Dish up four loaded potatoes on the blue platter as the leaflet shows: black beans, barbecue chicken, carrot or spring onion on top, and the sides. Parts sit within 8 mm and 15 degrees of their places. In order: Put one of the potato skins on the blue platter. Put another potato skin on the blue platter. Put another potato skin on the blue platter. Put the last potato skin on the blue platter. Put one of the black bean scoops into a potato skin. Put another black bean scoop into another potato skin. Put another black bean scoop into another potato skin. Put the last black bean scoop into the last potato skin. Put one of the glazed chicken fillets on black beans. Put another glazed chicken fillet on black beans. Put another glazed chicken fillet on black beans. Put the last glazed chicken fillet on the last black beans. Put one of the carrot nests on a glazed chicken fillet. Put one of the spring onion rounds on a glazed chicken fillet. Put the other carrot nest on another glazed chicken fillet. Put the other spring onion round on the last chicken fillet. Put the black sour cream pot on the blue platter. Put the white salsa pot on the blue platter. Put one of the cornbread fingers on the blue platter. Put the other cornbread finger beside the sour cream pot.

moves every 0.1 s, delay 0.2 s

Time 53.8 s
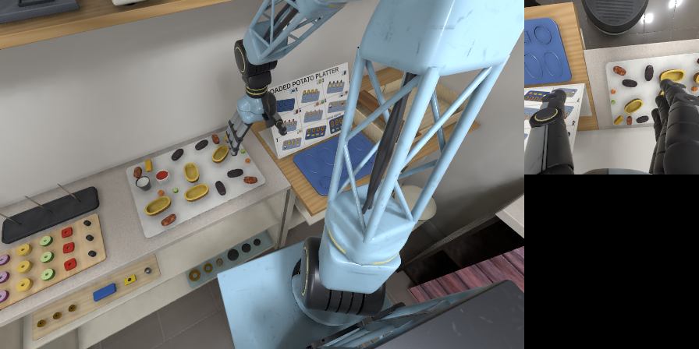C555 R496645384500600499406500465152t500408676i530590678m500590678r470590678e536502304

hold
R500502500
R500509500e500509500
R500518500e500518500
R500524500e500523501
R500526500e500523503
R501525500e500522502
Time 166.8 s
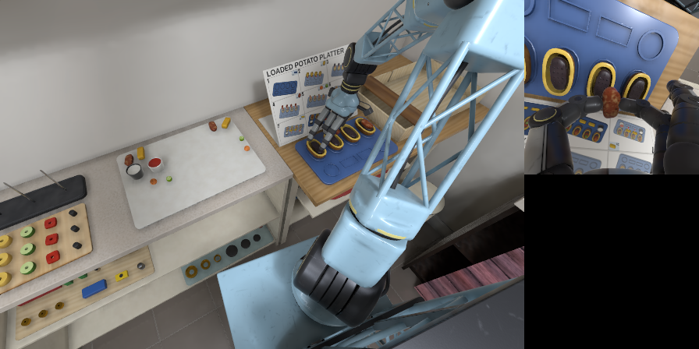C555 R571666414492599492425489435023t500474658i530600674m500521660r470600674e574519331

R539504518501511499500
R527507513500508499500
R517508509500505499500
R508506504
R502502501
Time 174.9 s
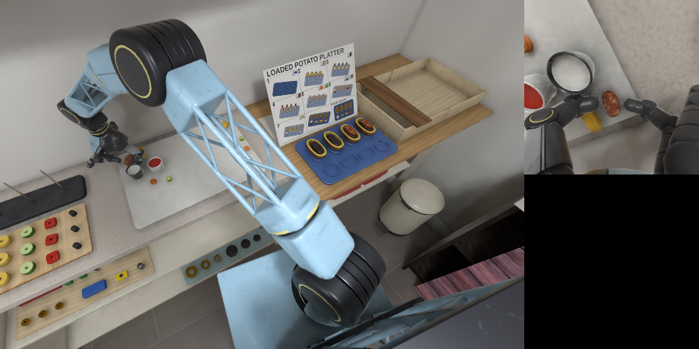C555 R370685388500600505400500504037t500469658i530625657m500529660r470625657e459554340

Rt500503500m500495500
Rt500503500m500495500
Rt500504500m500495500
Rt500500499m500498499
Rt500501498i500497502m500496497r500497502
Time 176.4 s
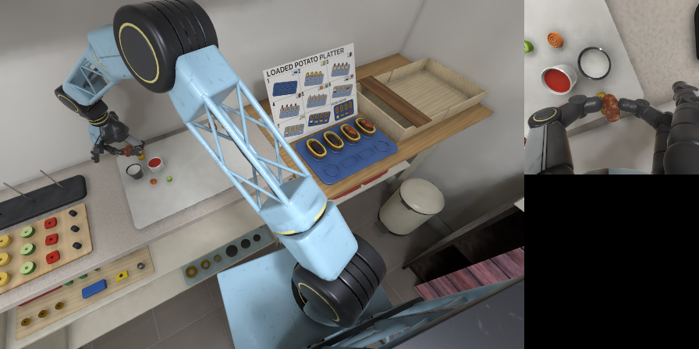C555 R380671389500600506400500502022t500474658i530605671m500520660r470606671e469542338

R558497508499496501500
R558498507500496501500i500498501m500496499r500497501
R558499508500496500500
R557499507499495500500r500499500
R558499507499495501500m500495498
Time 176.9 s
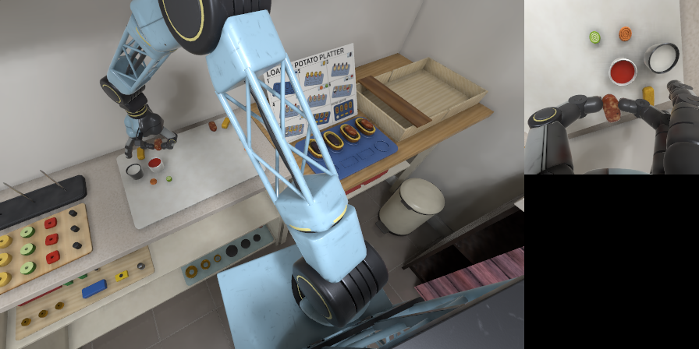C555 R407668393497600506400498494023t500474658i530600674m500520660r470599674e485531338

R559499508499496501500
R558499508500496500500
R557499508500496500500
R558499507499496501500
R558499508499496501500
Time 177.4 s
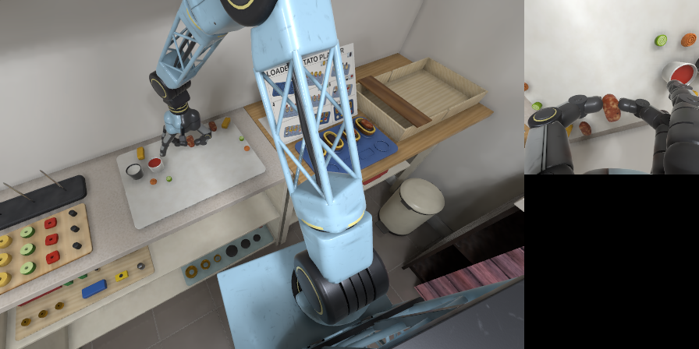C555 R437668396495600505401496486023t500474658i530600674m500520660r470599674e504522337

R558499508499496500500
R557499508500496500500
R558499507499496501500
R558499507499496501500
R558499508499496501500
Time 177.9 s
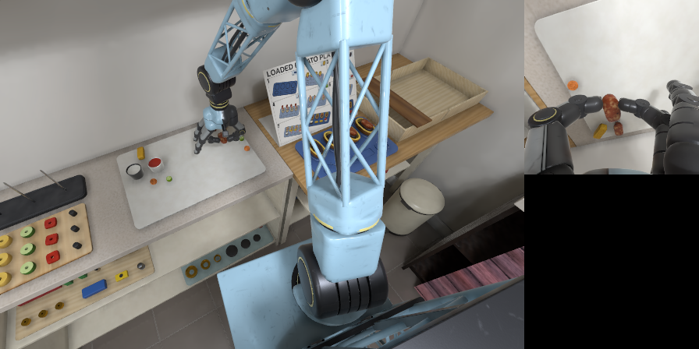C555 R470667401492600504403493478023t500474658i530600674m500520660r470599674e526515334

R557499508500496500500
R558499507500496500500
R558499507499496501500
R558499508499496501500
R558499508499496501500
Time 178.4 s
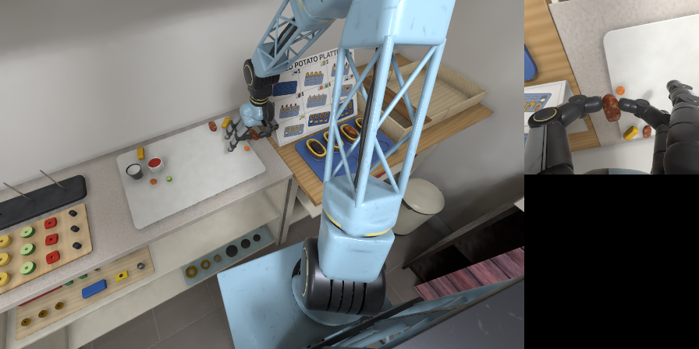C555 R500667405490599503405491470023t500474658i530600674m500520660r470599674e542513331

R557499507500496500500
R558499507500496500500
R557499507499495500500
R557499507499496500500
R558499508500496499500
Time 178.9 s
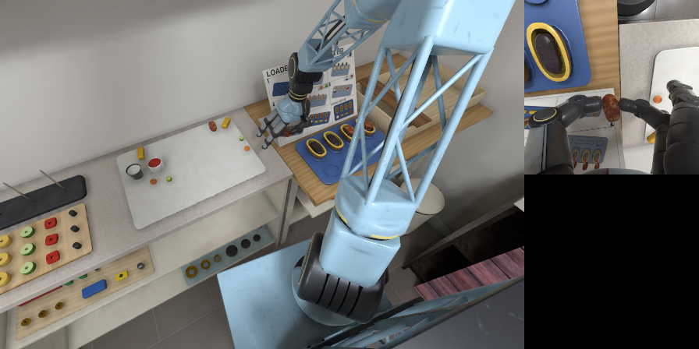C555 R529666408488599501408489463023t500474658i530600674m500520660r470599674e558514329

R558499508500496499500
R558500507500496499500
R556501507500496500500
R549502506500497500500
R541504505500497499500
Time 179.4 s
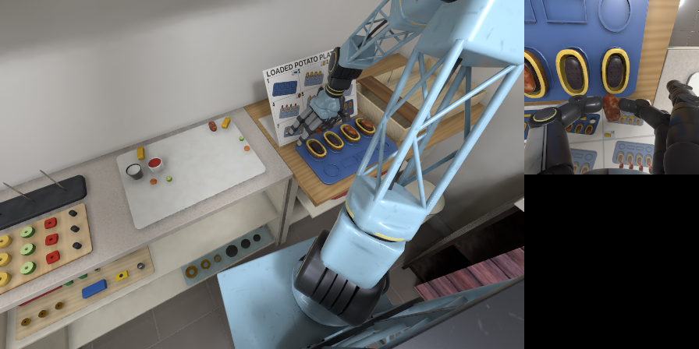C555 R559666412488599500411489456023t500474658i530600674m500520660r470599674e571517328

R529507504
R518508503500499499500
R509506501
hold
hold
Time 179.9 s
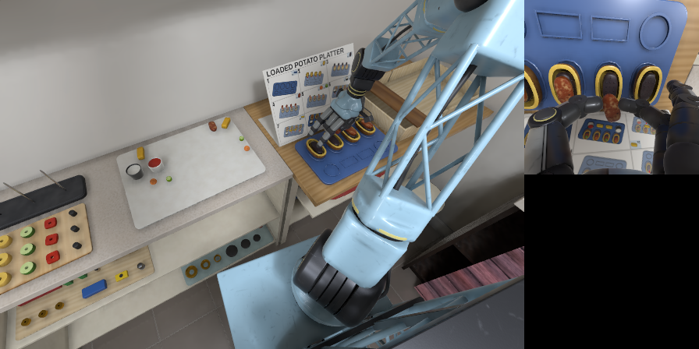C555 R573669414488599499412489453023t500474658i530600674m500520660r470599674e578520330

hold
hold
R500501498501502500500
R500502495501506500500
R500505493500510500500
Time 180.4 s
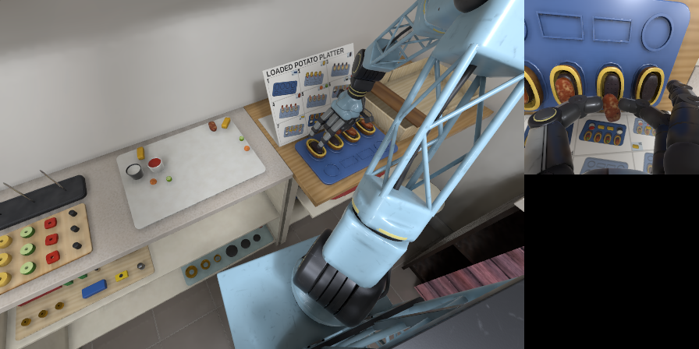C555 R573669414489599499412490453023t500474658i530600674m500520660r470599674e578520330

R500508492500512500500
R500512495500511500500
R500513497500509500500
R499513499
R499511500t500502499m500496498r500501500
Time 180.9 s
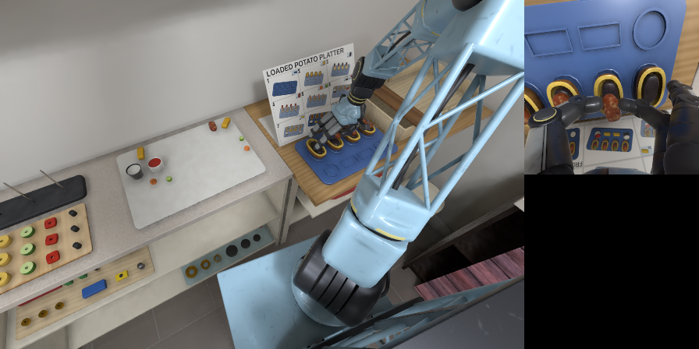C555 R573674411489599502405490471023t500474658i530600674m500520660r470599674e577520331

R500507500t500501500m500499500r500501500
R501504500t500499500m500501500r500499500
Rr500499500
Rt500499500m500501500
Rt500498500
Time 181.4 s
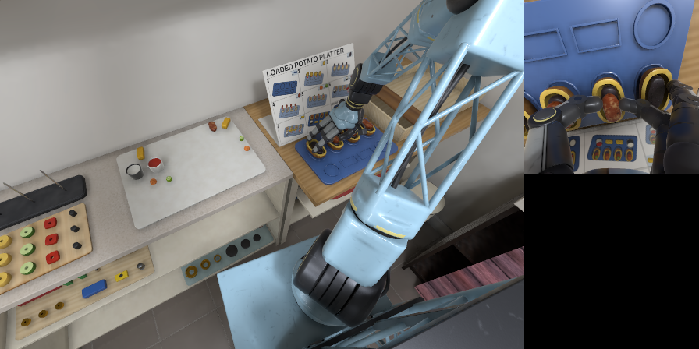C555 R573678411489599502405490472025t500474658i530600674m500521660r470599674e577521332

Rt500496500m500503500
Rt500493500i500506496m500509499r500509496
R500500500500500500500t500495500i500511493m500507499r500517490
Rt500498500i500519487m500505500r500519488
Ri500518487r500515489
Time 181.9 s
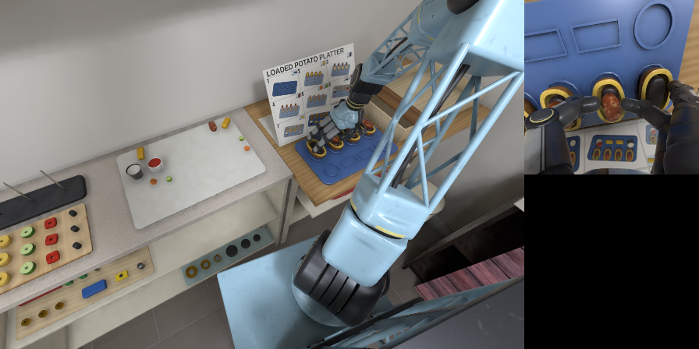C555 R573678411489599502405490472034t500469658i530603672m500527660r470604672e578521332

R500498500i500513490r500510492
R500491500i500507495r500506495
R498482500i500504497
R492474499r500502498
R482472497500498500500t500498500m500502500
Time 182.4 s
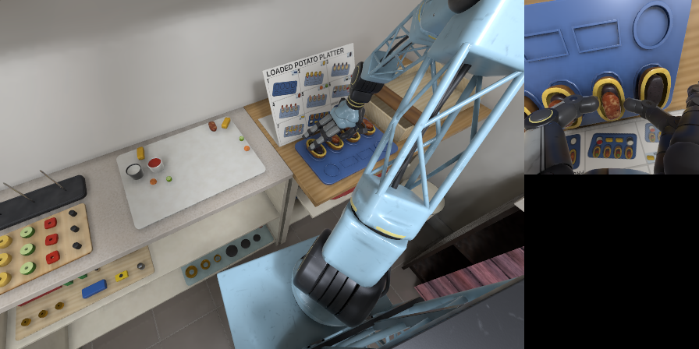C555 R573674411489599502405490472038t500468658i530625657m500530660r470624658e576520330

R466478496500496500500i500501499
R453486495500495499500
R445494494500495499500
R444498493500495499500
R445501493500495499500
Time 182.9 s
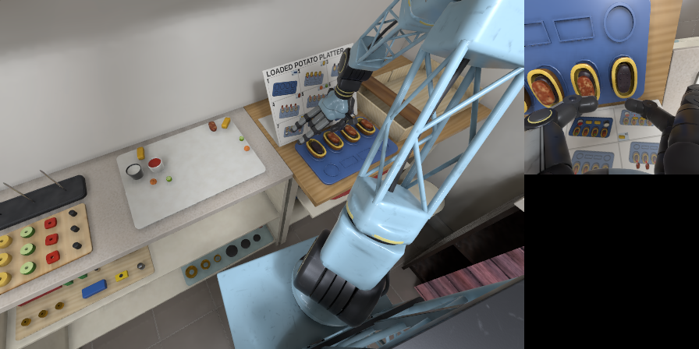C555 R558665409490599502406491467042t500466658i530623659m500531660r470624657e569514325

R445502494501494499500
R445501494501494499500
R445501493501494499500
R445501496501495499500
R445502498500495499500
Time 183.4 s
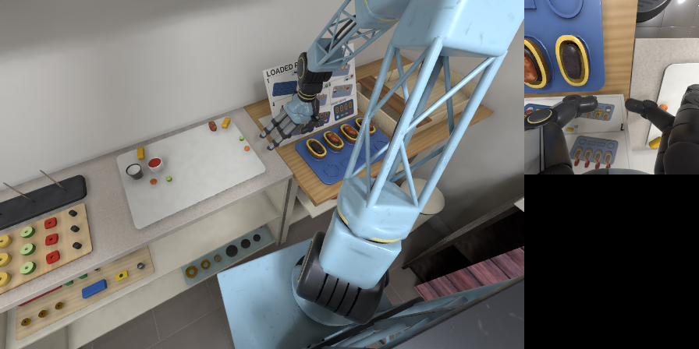C555 R529665406492600502410494457042t500466658i530623659m500531660r470624657e556512326

R445502500500494499500
R445502503501494499500
R445501506501495499500
R446502509501495499500
R447502514501494499500
